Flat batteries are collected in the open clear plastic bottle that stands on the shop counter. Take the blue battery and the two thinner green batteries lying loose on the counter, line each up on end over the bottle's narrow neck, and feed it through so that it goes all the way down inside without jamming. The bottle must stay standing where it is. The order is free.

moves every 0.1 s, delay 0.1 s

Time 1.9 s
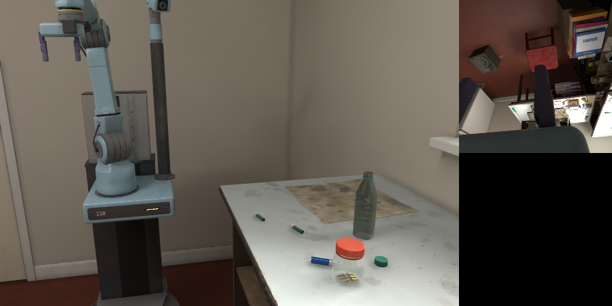C515 R391504519500600499598500518072e381482594

hold
B500502500
B500509500
B500518500
B500528500
B500537500
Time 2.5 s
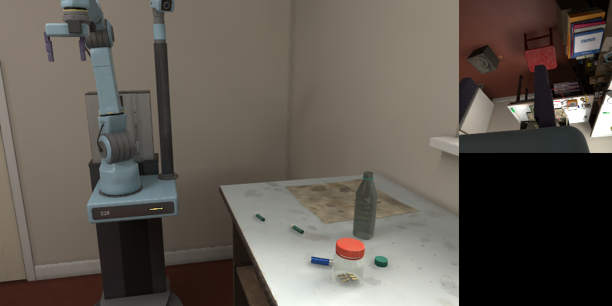C515 R398504520500600499598500518072e388482595

B500544500
B500550500
B500555500
B500560500
B500564500
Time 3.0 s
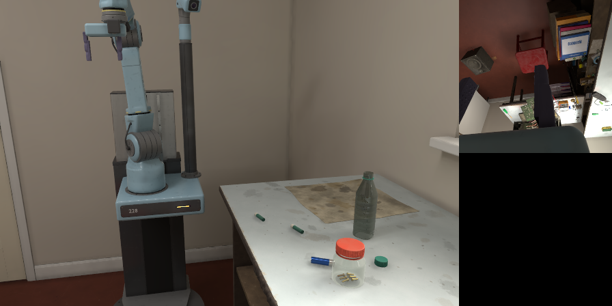C515 R426504525500600499598500518072e416482600

B499566500
B499566500
B500565500
B500563500
B500562500
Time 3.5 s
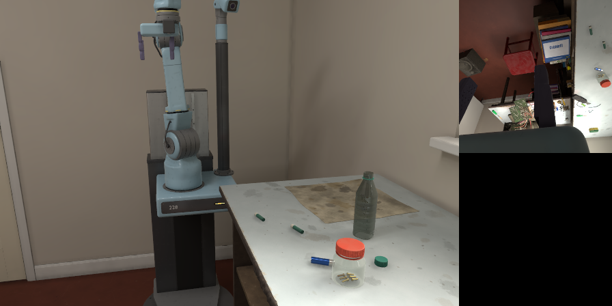C515 R461504532500600499598500518072e451482607

B500559500
B500552500
B500545500
B500539500
B500531500
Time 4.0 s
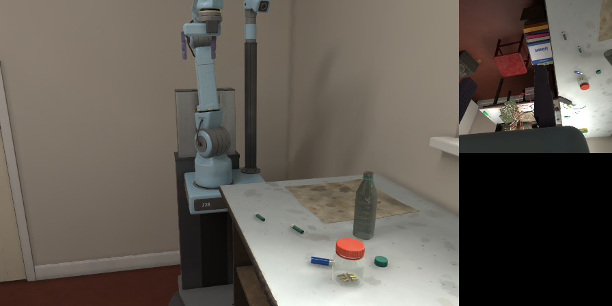C515 R489504537500600499598500518072e478482612

B500522500
B500513500
hold
hold
R500501498500500500495 B500500500
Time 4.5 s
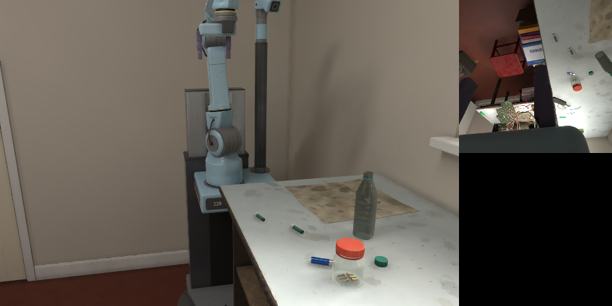C515 R495504538500600499598500518072e485482613

R506503492500499500500
R513507484500497500481
R517516476500496500500
R519525471500495500474
R521534470500495500500
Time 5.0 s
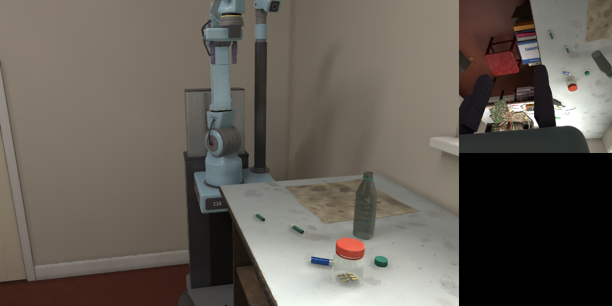C515 R502510528500600500597500524043e492482606

R520539472500495500482
R518542475500495500500
R517545476500495500495
R516547478500496500500
R514547480500496500500
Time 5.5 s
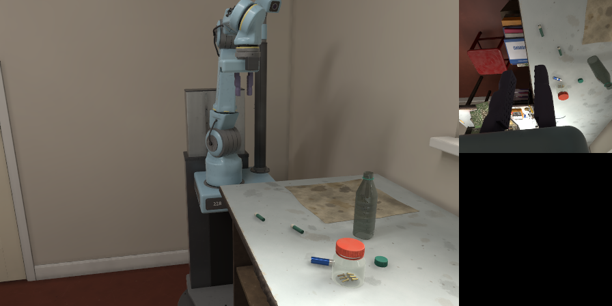C515 R512534514500600501595500532023e502484594

R512549482499496500500
R511549484499496500500
R509550487500496500500
R508551489500497500500e518509481
R507552491499497500500e519510481
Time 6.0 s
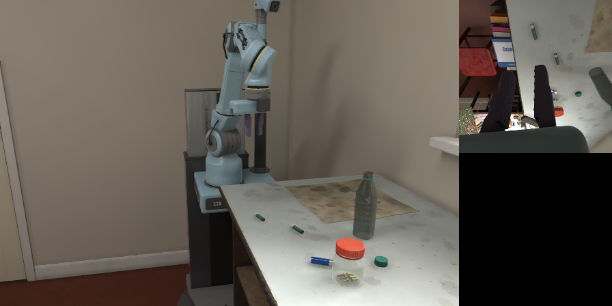C515 R518561506500600501592500539023e511488583

R506552492499497500500
R504550494500498500500
R503547496500498500500
R501537498
R500527500
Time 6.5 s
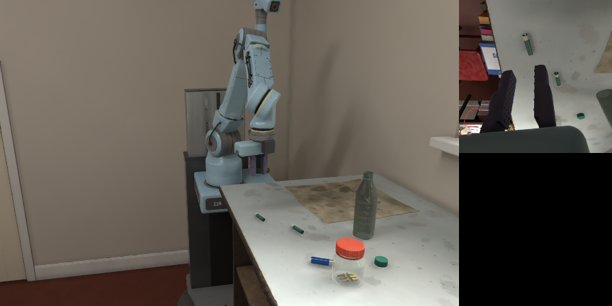C515 R520586503500600501590500543023e518494572

R500518500
R500512500500499500500
R500506500
hold
hold
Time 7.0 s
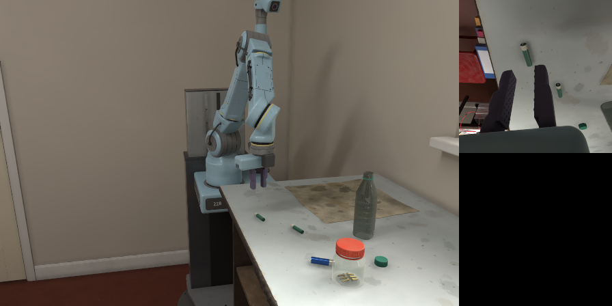C515 R520592503500600500590500544023e520496570

hold
R499510496
R497520492
R497530490
R497533491500501499500
R498530494
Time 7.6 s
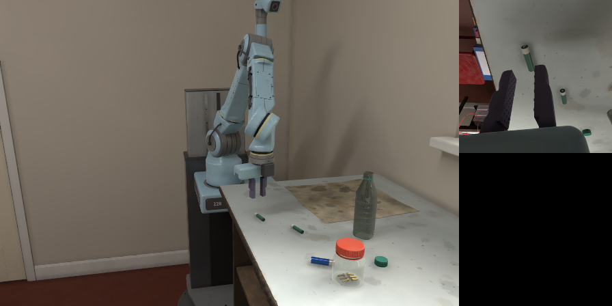C515 R519602500500600500590500544023e522501561

R498522496
R500515499499500500500
R500510500
R500505500
R500503500
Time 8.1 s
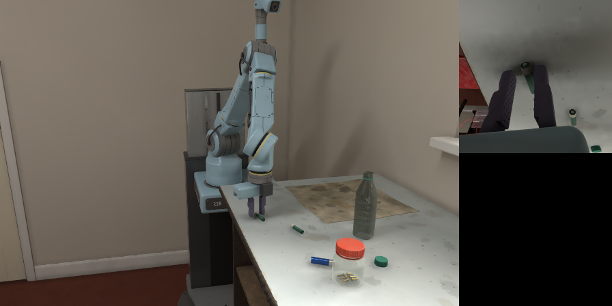C515 R519612498500600500590500543023e523505557

R500502500
R500501500
hold
hold
R500500500500500500477
hold
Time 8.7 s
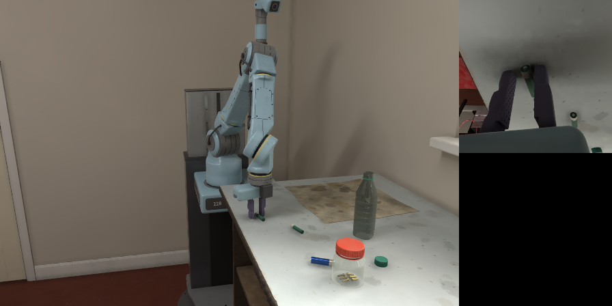C515 R519612498500600500590500543023e523505556

hold
hold
hold
hold
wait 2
R501490499
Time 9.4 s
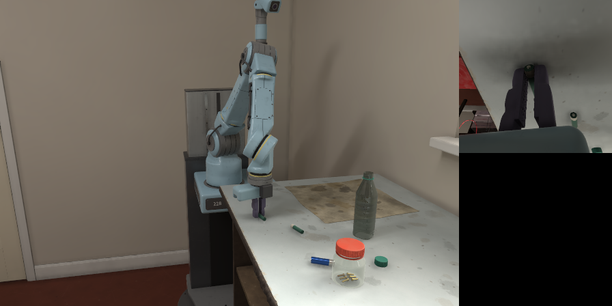C515 R519612498500600500590500543009e523505556

R502479499501501500500e501493510
R506468497504504498500e499492510
R511463495508507495500e496495506
R515461493511510493500
R520462491512512493500
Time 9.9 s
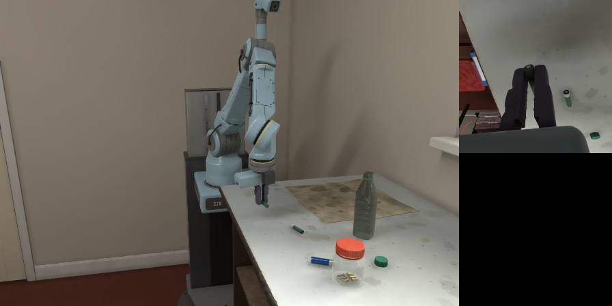C515 R522597496506600508593492535009e521502560

R522467489512512493500
R523471489513512492500
R523473489513512492500
R524475488513512492500
R525478488513513492500
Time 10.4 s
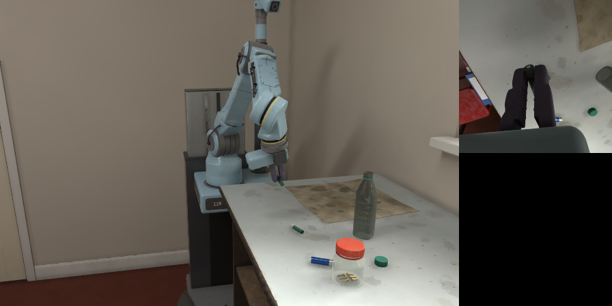C515 R534580491523594527596474510009e520507553

R524480488513513492500
R523482488512512492500
R523482488512512491500
R524484489513512491500
R523485489513513492500
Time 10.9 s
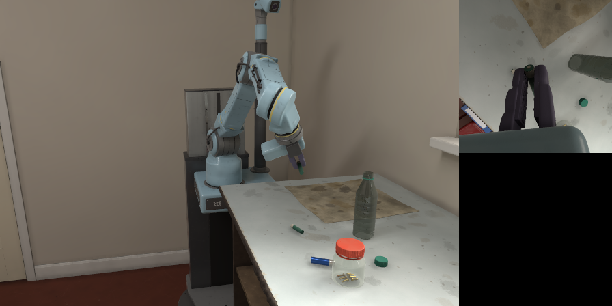C515 R547569484544581539590461481009e519515543

R523487489512513492500
R522488489512512492500
R521489489513512492500
R520489490512512492500
R520490491512512492500
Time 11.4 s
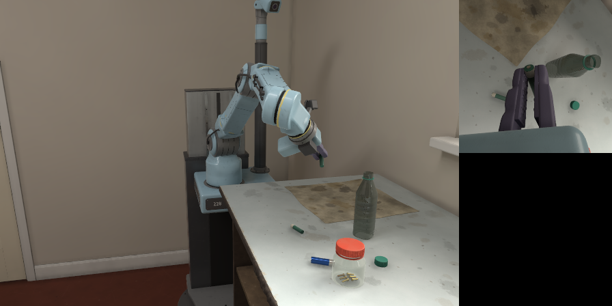C515 R559562478564563544576457451009e519523536

R519491491512512493500
R518492490512512493500
R518493491512512492500
R517494492512512492500e511506500
R516495493512512492500
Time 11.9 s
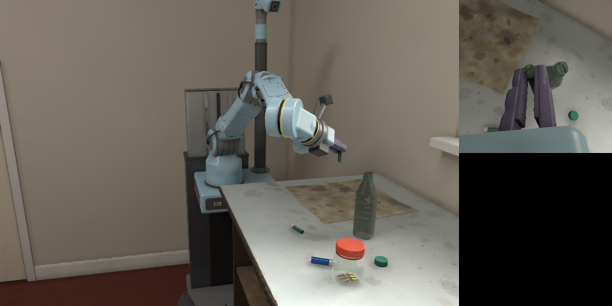C515 R569557473581543539556462426009e523528534

R516496493512512492500
R514497492512513493500
R513498493512512493500
R513498495512512492500
R511500494512512493500
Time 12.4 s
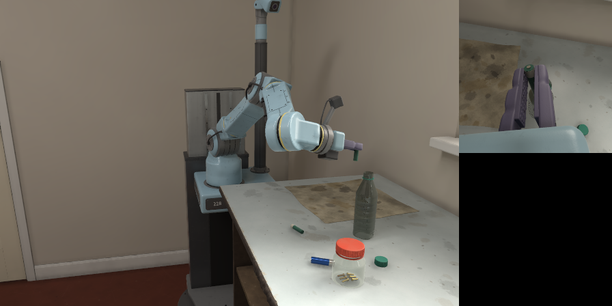C515 R577555469594522527532474409009e528528536

R510500495512512493500
R508502495512512493500
R507503497512512493500
R505504497510510494500
R504504498508508495500
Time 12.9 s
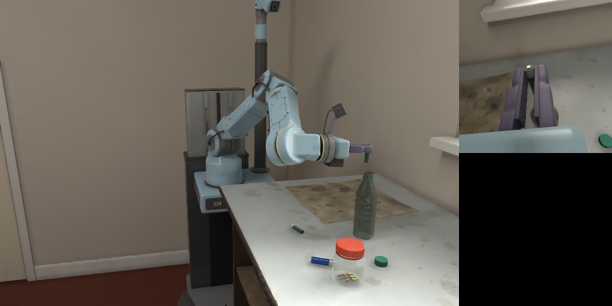C515 R582556467600505508508494401009e534527540

R502505498505505497500
R501505500502503498500
R500504500
hold
hold
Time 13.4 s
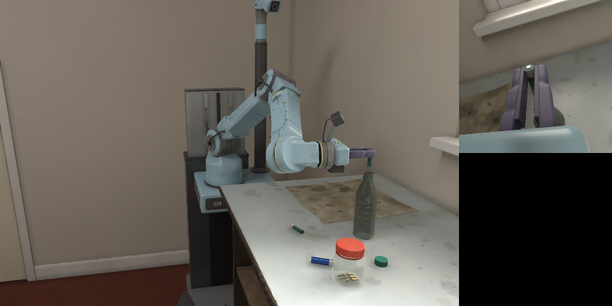C515 R583558466600500501501500400009e535527540

R500502499
R499505498
R499507498
R499507499
R500507500
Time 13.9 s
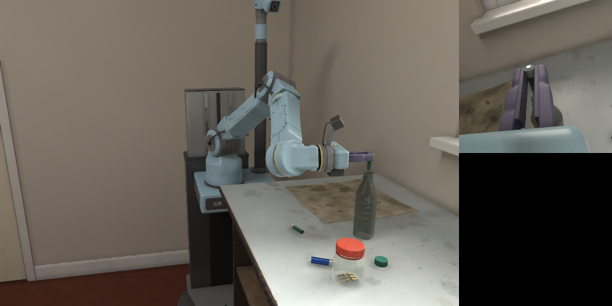C515 R582561466600500501501500400009e535528539

R500508500
R500510500
R500512500
R500512500e504507498
R500510500
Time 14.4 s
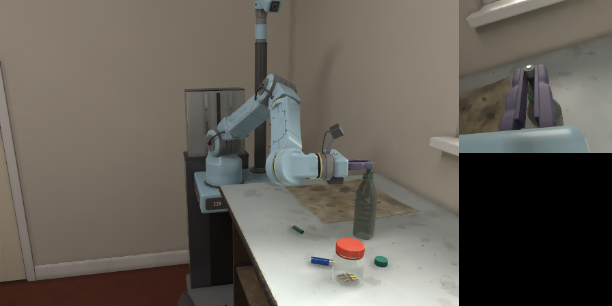C515 R582567465600500501501500400009e536531538

R501506500
R500504500500500500510
R500502500500500500506
hold
hold
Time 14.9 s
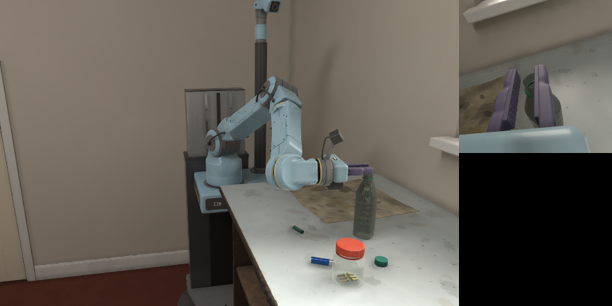C515 R582568465600500501501500400015e536532537

hold
hold
R499495500499499500500
R498490500498498501500
R496489501495495503500
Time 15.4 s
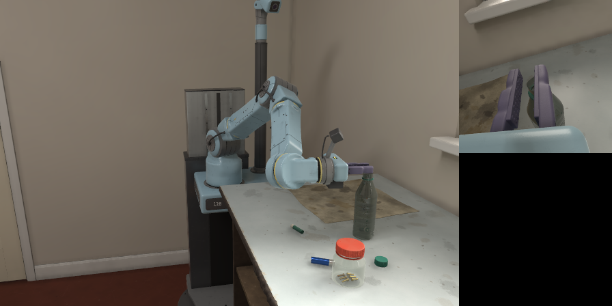C515 R582566465600500502502498400015e535531537

R495492502492492505500
R493493502490490506500
R492493503489489506503
R491495504488488506500
R490497504488488507500
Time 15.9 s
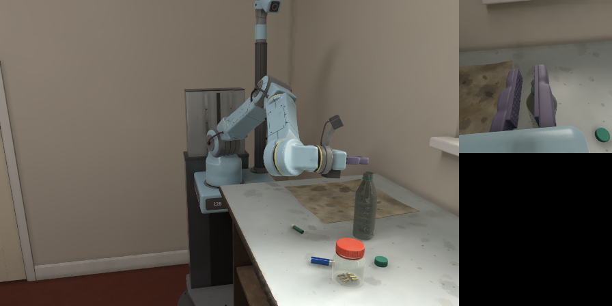C515 R578563467597514520522481404018e530531534

R489499504488488507500
R488500504488488507500
R488501504488488507500
R488501505488488507500
R488502505488488507500
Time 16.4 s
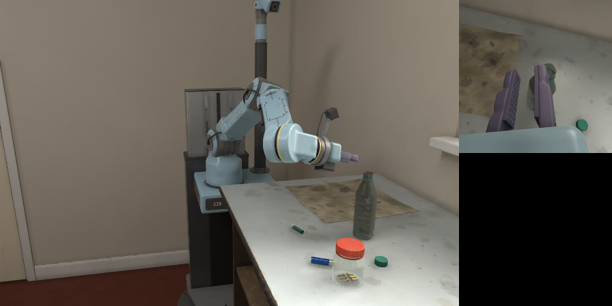C515 R572563470588533535546465418018e524532531

R487503505488488507503
R487504505488488507500
R488504506488488507500
R488505505488488507500
R488506505488488507500
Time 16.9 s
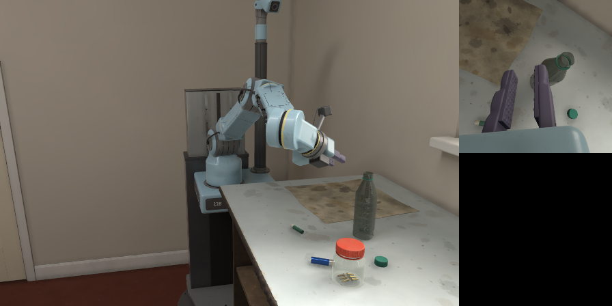C515 R565565473572553544568456441021e520531531

R487507506488488507500
R487507506488488507500
R487508506488488507500
R487509506488487507500
R487509507488488507500
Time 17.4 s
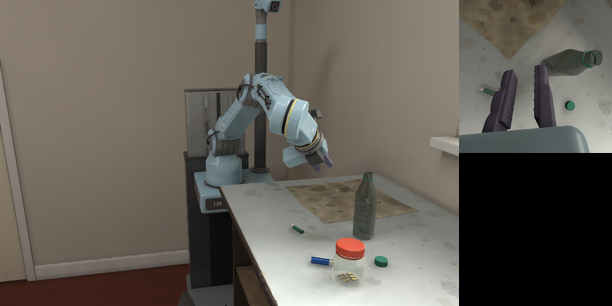C515 R558569476554572544584456469021e520527533

R487510506488488507500e509488512
R488509506488488507500e509487513
R489511506488488507500
R488511505488488507500
R488512505488488508500
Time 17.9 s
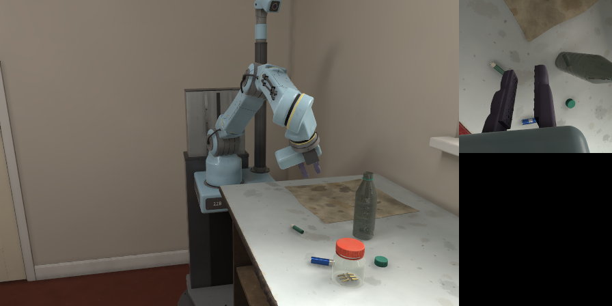C515 R551575479534587536593464499021e524520540

R488512506487488508500
R489514506487488507500
R489514505488488507500
R489516504488488507500
R491517505487488507500
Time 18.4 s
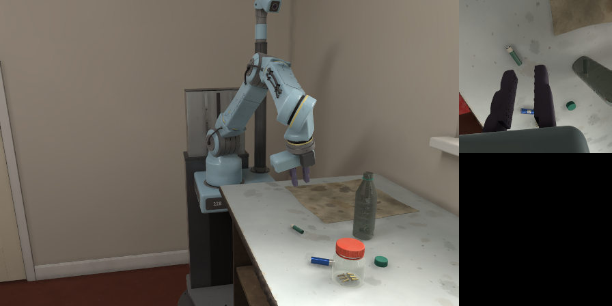C515 R545583482515597520594480527021e527512549

R492517504488489507500
R493518503489489507500
R495517502490490506500
R498514501493493504500
R499510500495495503500
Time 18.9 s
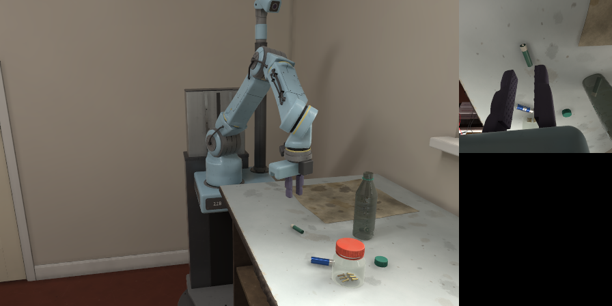C515 R542592483502600503588497547021e531509556

R500505500497498502500
R500501500
hold
hold
R499509496
R499519492
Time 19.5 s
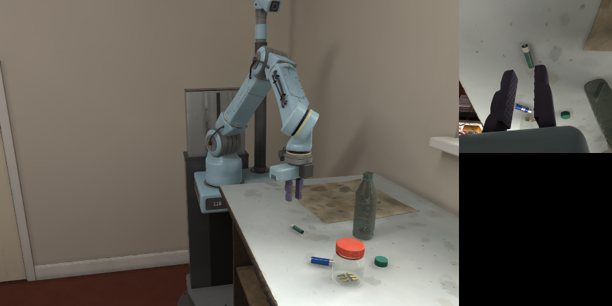C515 R541594483500600500587500548021e532510555

R499528490
R500530492e508517486
R500527494
R500520497
R499513499
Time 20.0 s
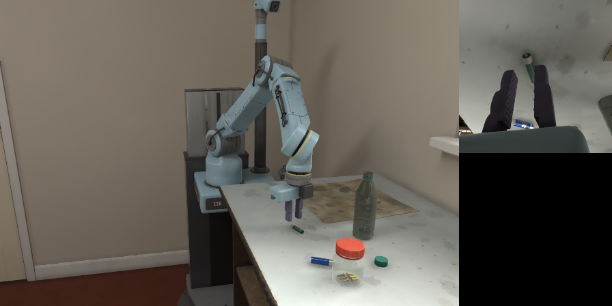C515 R541608479500600500588500548021e535517549

R499509500
R500505500
R500503500
hold
R500501500
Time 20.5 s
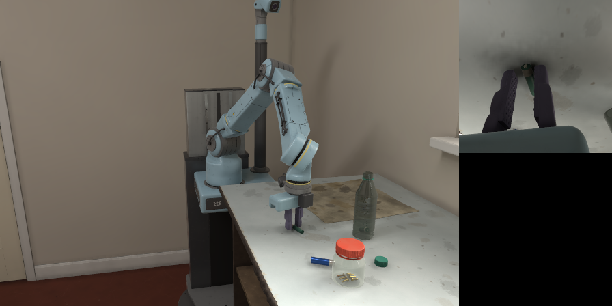C515 R541612479500600500588500548021e535519548

R500501500
hold
hold
hold
R500500500500500500479
hold
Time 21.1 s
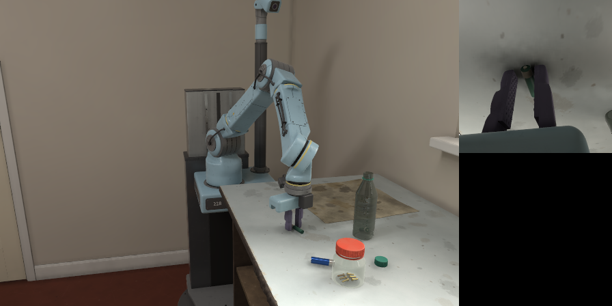C515 R541612479500600500588500548021e535519547

hold
hold
hold
hold
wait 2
R500490500
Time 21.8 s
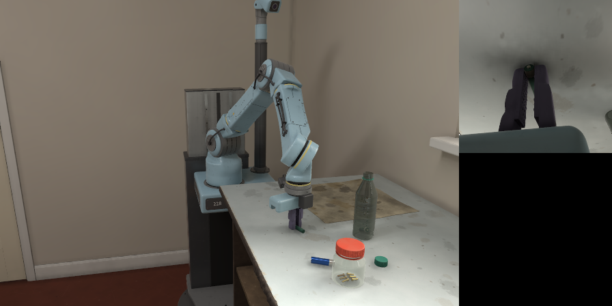C515 R541612479500600500588500548009e535519547

R502480500500500501500
R504470500500496505500
R507465500500492509500
R511463500500490512500
R512464499500489513500
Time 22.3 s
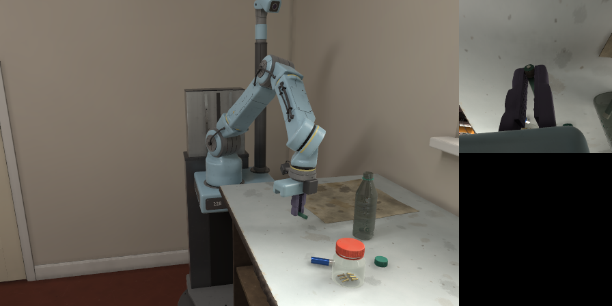C515 R543598479491600499583508555009e537515553

R514469499500488513500
R514472499500488514500
R515475499500488514500
R516477498500488514500
R515479498500488514500
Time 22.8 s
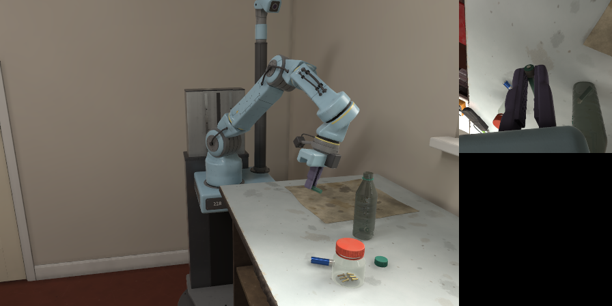C515 R551581478466594494564527572009e545517557

R515481498501488514500
R515483498501488514500
R515484497500488514500
R514485497500488514500
R513486497500488513500
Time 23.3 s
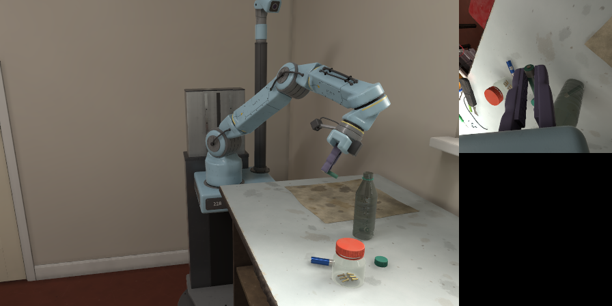C515 R559571477445582485537540584009e554524558

R513487497500488513500
R512487497500488514500
R512489496500488514500
R512490496500488514500
R511490496500488514500
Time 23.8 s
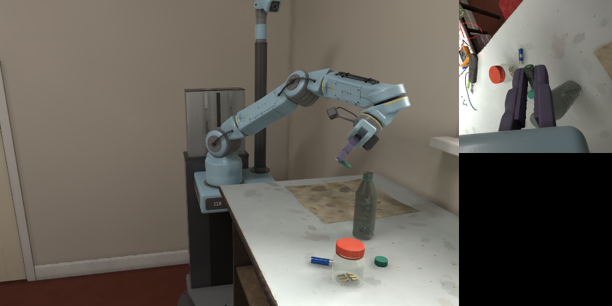C515 R566564475431566471506546589009e561530560

R511490496500488514500
R511492495500488513500
R510493495499488513500
R509493495499488514500
R509493496500488514500
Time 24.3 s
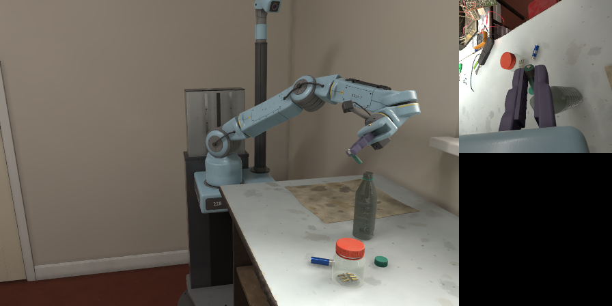C515 R572559472424547454474543586009e566533564

R508495495500488514500
R507496495500487514500
R507497495500488513500
R507497495500488513500
R506498495500488514500e507499514
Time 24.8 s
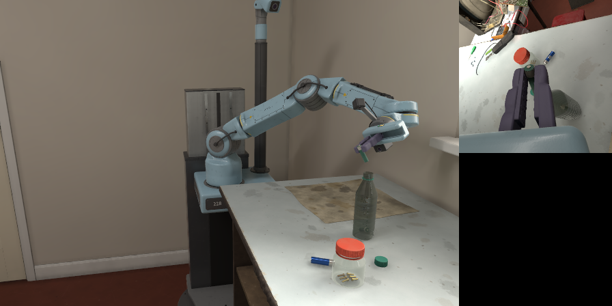C515 R576557470427527437445532577009e569533570

R505498496500488514500
R505500496500488514500
R503501495500488513500
R503502495499488513500
R503502496499488513500
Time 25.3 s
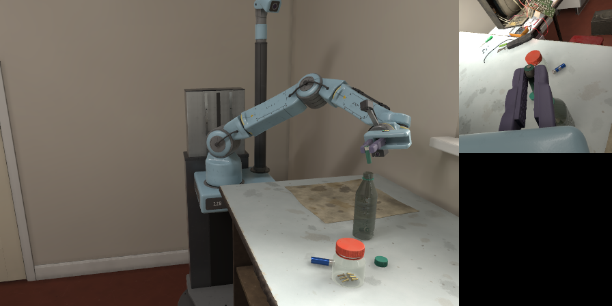C515 R578557467439510422423514562009e572532576

R503504497500490511500
R501504498500492509500
R500505498500495506500
R500505499500497503500
hold
